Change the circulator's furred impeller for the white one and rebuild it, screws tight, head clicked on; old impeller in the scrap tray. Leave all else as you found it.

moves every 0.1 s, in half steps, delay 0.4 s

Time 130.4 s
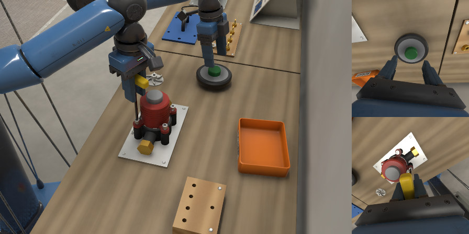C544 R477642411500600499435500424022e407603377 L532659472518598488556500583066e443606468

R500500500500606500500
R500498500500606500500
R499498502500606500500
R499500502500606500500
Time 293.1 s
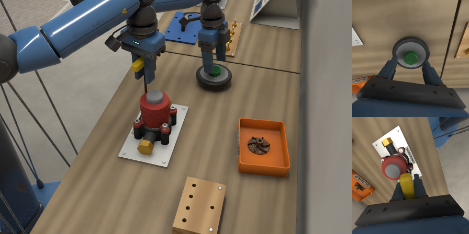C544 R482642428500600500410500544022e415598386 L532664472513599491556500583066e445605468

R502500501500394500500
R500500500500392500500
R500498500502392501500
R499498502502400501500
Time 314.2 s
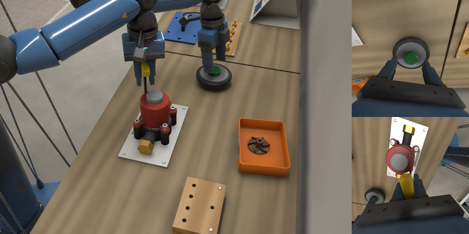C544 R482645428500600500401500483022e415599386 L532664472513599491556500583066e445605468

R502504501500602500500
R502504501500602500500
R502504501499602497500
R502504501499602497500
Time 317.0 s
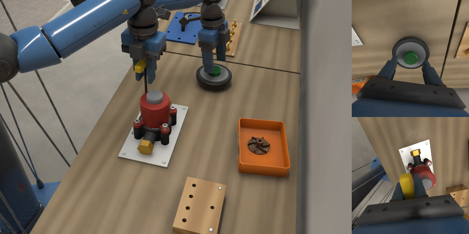C544 R482642429500600500596500471022e416598387 L532664472513599491556500583066e445605468

R550500494502394501500
R555498481502394501500
R552498463500392500500
R543498449501392498500
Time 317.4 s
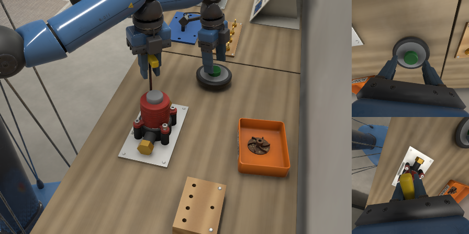C544 R487640430500600500587500549022e420596389 L532664472513599491556500583066e445605468

R528498440501394498500
R512498435500392500500
R492500438500392500500
R480500447500392500500
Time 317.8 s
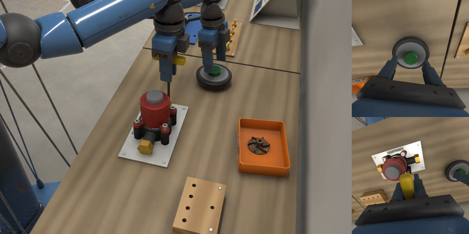C544 R498640426499600500524500597022e428591389 L532664472513599491556500583066e445605468

R473500459498392499500
R472498472498392499500
R478500483500392500500
R484500491499394502500
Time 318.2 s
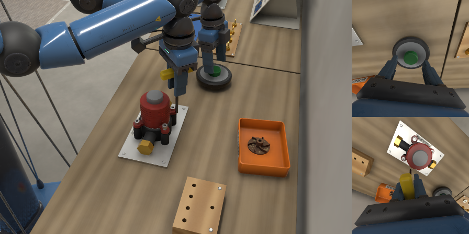C544 R501640413500600500446499584022e428593383 L532664472513599491556500583066e445605468

R493502496500394500500
R500504500500392500500
R502504501500392500500
R501504503500392500500
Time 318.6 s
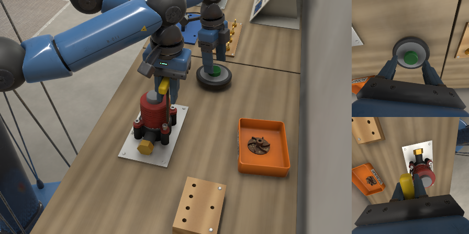C544 R496640406500600500402500518022e422597379 L532664472513599491556500583066e445605468

R499504502500392500500
R499504502500402500500
R500504500500438500500
R500504500
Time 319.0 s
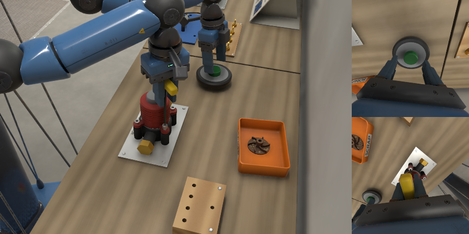C544 R495641405500600500420500440022e421597379 L532664472513599491556500583066e445605468

R498508499
R498512499500500500500
R500510500
hold
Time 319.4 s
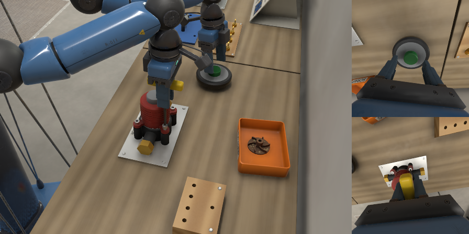C544 R495642406500600500472500404022e421597379 L532664472513599491556500583066e445605468

hold
hold
R499504497500544500500
R499504497500588500500
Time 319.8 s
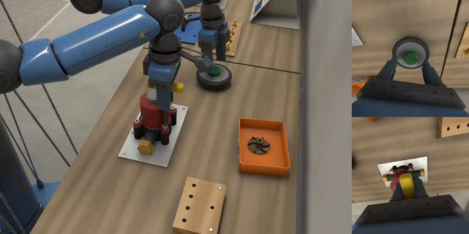C544 R495644406500600500476500403022e421597379 L532664472513599491556500583066e445605468

R499504497500602500500
R498504499500604500500
R498504499500606500500
R500504500500606500500
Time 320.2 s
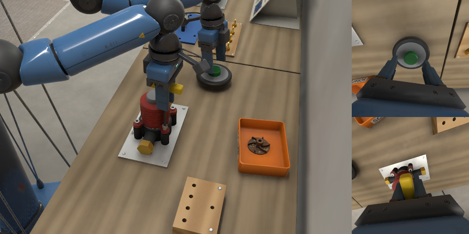C544 R495644406500600500455500411022e421597379 L532664472513599491556500583066e445605468

R500504500500604500500
R500504500500604500500
R500504500498606499500
R500504500498606499500
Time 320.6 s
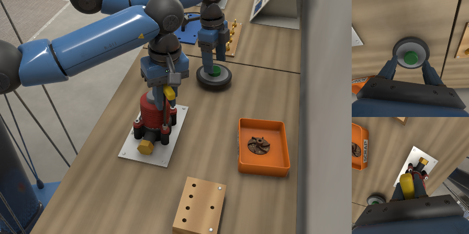C544 R495644405500600500405500469022e421598379 L532664472513599491556500583066e445605468

R500504500500604500500
R500504500500604500500
R500504500500606500500
R500504500498604499500
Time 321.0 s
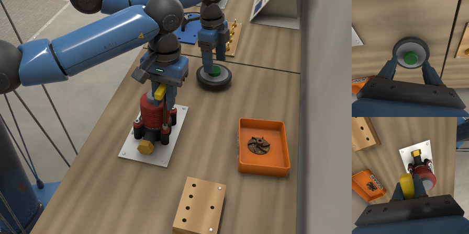C544 R495644405500600500407500536022e421598379 L532664472513599491556500583066e445605468

R502504501498604499500
R502504501499606497500
R503504499499606497500
R503504499501604498500
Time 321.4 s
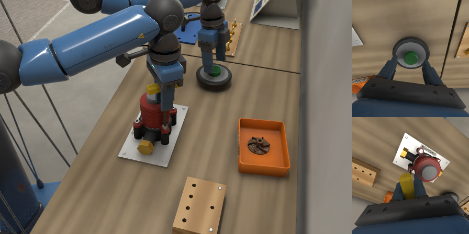C544 R495644406499600500460500592022e421598379 L532664472513599491556500583066e445605468

R503504499500604500500
R503504499498606499500
R503504499498606499500
R501504498498604499500
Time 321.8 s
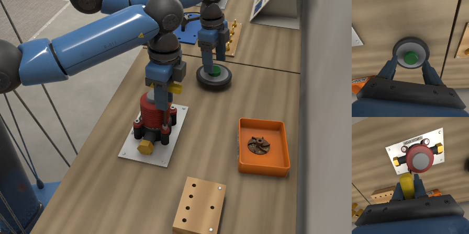C544 R495644406500600500536500593022e421598379 L532664472513599491556500583066e445605468

R501504498498604499500
R501504498498604499500
R501502498498606499500
R501502498498606499500
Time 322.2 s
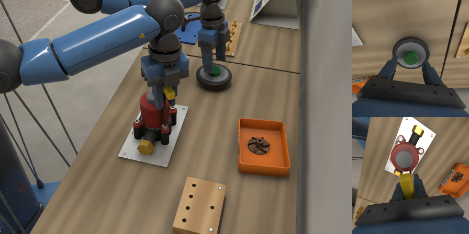C544 R495644406499600500595501531022e421597379 L532664472513599491556500583066e445605468

R501502498498604499500
R501498498498596499500
R501492498498556499500
R501486498500508500500
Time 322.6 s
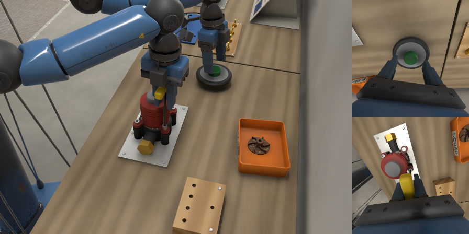C544 R495644406500600500589500454022e421598379 L532664472513599491556500583066e445605468

R501488498500454500500
R498494499500412500500
R497498501500396500500
R499500502500394500500
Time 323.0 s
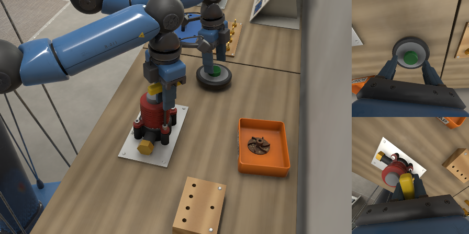C544 R495643406500600500553500415022e421598379 L532664472513599491556500583066e445605468

R499500502500394500500
R497498501500394500500
R498498499500394500500
R498500499500392500500
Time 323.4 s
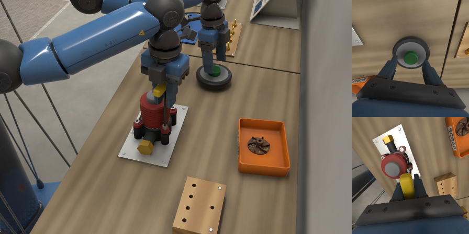C544 R495642406500600500593500464022e421597379 L532664472513599491556500583066e445605468

R498500499500392500500
R498500499500394500500
R500500500500394500500
R500498500500394500500
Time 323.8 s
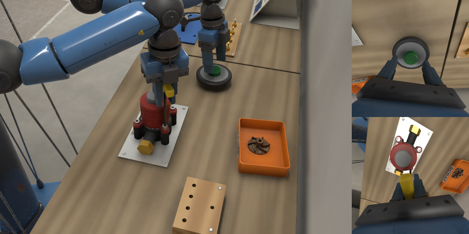C544 R495642406500600500590500543022e421598379 L532664472513599491556500583066e445605468

R498498499500394500500
R499498497500392500500
R501500498499392502500
R500500500500394500500
